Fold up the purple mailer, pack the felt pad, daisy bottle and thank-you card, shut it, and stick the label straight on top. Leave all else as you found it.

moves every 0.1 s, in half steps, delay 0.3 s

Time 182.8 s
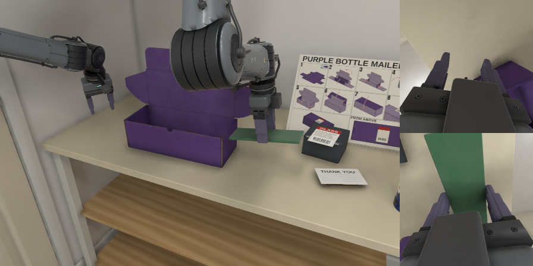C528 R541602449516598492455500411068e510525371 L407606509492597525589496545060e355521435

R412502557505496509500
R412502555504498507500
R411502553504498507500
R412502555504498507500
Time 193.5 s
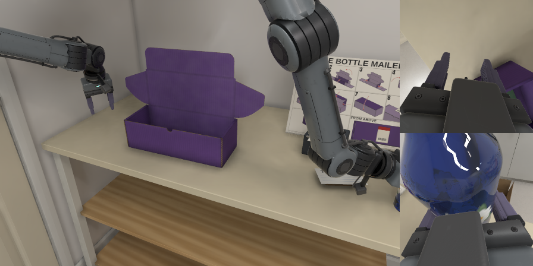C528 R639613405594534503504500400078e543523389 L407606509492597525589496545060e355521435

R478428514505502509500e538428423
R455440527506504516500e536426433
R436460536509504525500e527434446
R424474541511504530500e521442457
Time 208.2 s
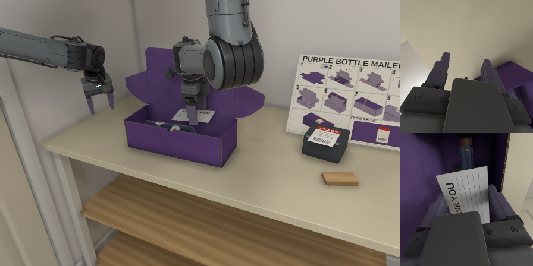C528 R490604484507600505466507406076e511534399 L407606509492597525589496545060e355521435

R448500525497504505500
R484500509
hold
hold
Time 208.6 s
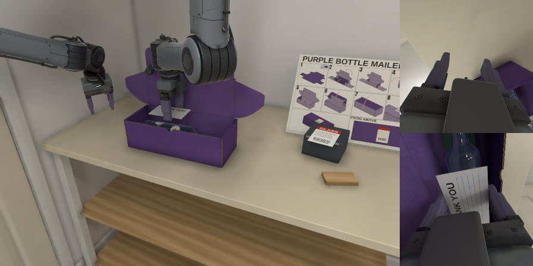C528 R470604493500600500460501408076e501535411 L407606509492597525589496545060e355521435

R503520503
R504542504
R501544504
R501536504
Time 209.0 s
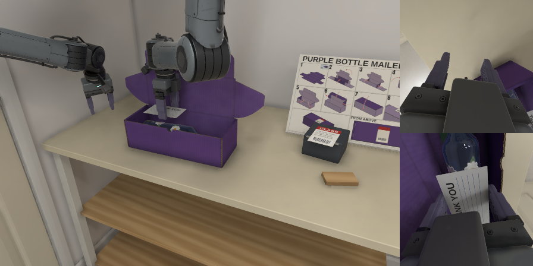C528 R470605493500600501460500408076e499535411 L407606509492597525589496545060e355521435

R501528501
R500522500500502500509
R500512500
R500504500
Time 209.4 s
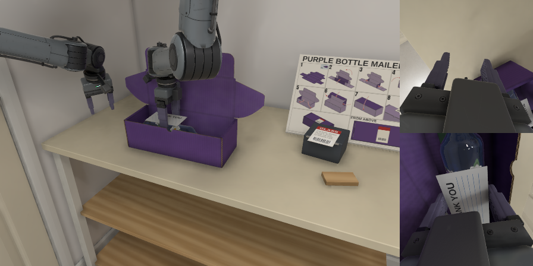C528 R471614494500600500460500408076e495535412 L407606509492597525589496545060e355521435

hold
hold
hold
R500476497
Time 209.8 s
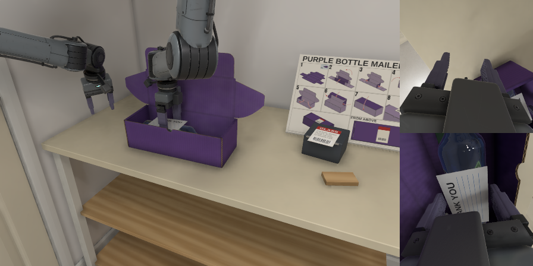C528 R470616494500600500459500409085e495535413 L407606509492597525589496545060e355521435

R497452494
R498444491
R496448493
R496470496
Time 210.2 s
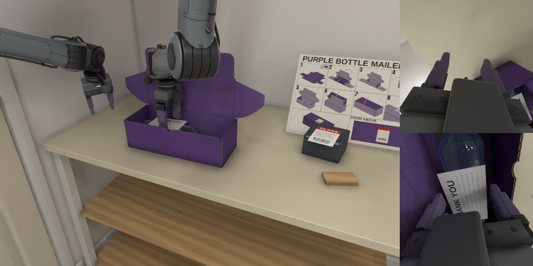C528 R470611494500600500459500409085e497535411 L407606509492597525589496545060e355521435

R499490499
hold
hold
B499499500
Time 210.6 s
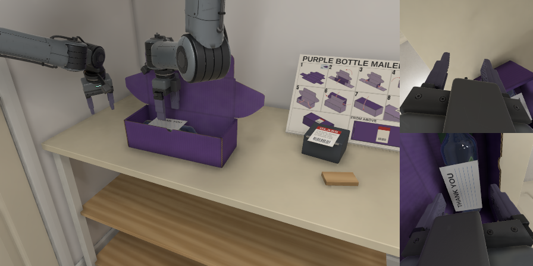C528 R470604492500600500459500409085e501535410 L407606509492597525589496545060e355521435

B495493500
B490485499
B488481499
B491487500
hold
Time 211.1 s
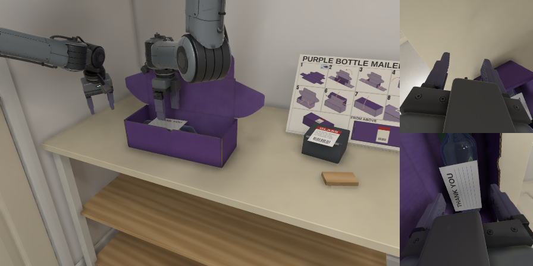C528 R470604491500600500459500409085e502535407 L408606508492597525589496545060e357521432

hold
hold
hold
hold
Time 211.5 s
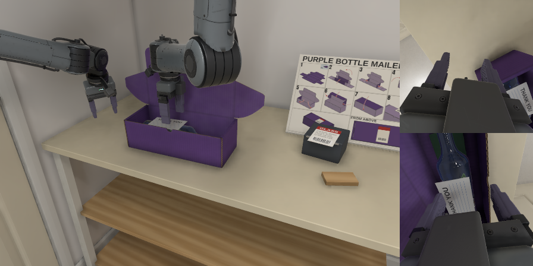C528 R473604485500600500459500409085e504535403 L411606502492597525589496545060e359521429

hold
hold
R522496486503494506460 L521470500506492489504
R544490471504488513460 L542442502511486477500
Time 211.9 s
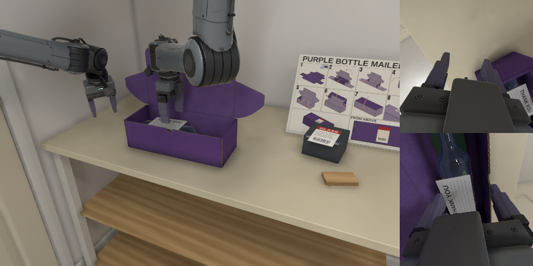C528 R473604486500600500459500409085e504535404 L411606503492597525589496545060e359521429

R555490462504486513460 L551434500511484474500
R553488469504486513460 L548432503514484474500
R551490470505486514460 L548432505514484474500
R553492466505486512460 L549434507514482474500e512490471
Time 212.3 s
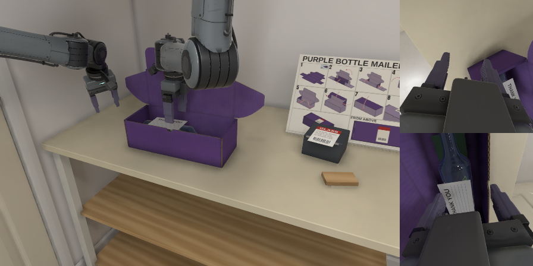C528 R480602481494600502465499406072e501534393 L417598503501596529585484550060e361519422

R554496465505490503461 L550434511513482475500
R557500471509496495500 L552436516510482475500
R557504471513500488500 L553438520510478475500
R555506472515502484500 L554440524508476476500
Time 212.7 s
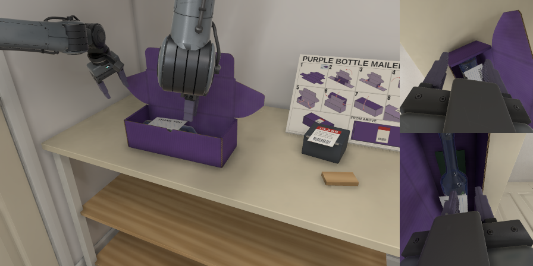C528 R492600474484599504475500403018e491531383 L428582504515590541572462558064e364517415

R557506473514502482500 L557440527507476478500
R557506473515502481500 L556440530507476478500
R555508472515502481500e520482450 L555442531508476479500
R551506473515502484500e518482457 L551448530507478481500
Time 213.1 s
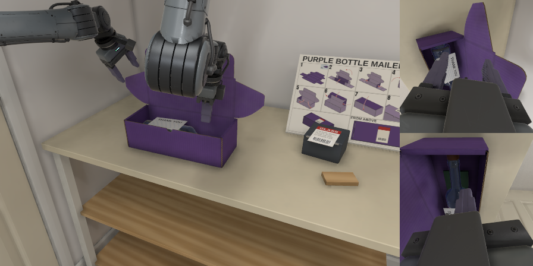C528 R504601468493599514476512404000e492528372 L440568509523583550553446566064e376520412

R533502486 L531466520503486489500
R510502496503500497500
hold
hold
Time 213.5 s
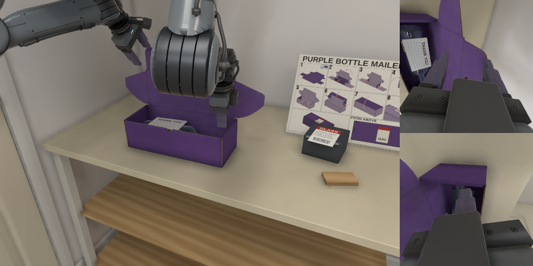C528 R516602462506597524477525406000e495525364 L451556516526577558532436570064e392523413

R499512499 L509522516
R499524499 L515544532
R497528500 L516552539
R499526499 L513548529
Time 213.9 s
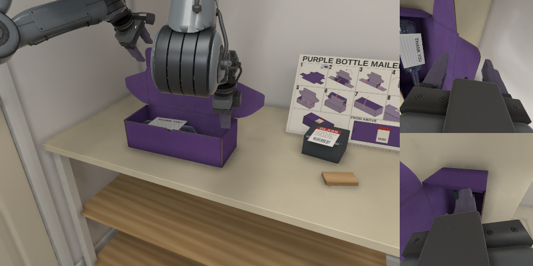C528 R517603462506597525477526406000e495525364 L452556516526577559531436570064e392524414

R500516500 L497534494e475496499
L480522456e456478469
R500506497 L471520437
L472518442500500500460
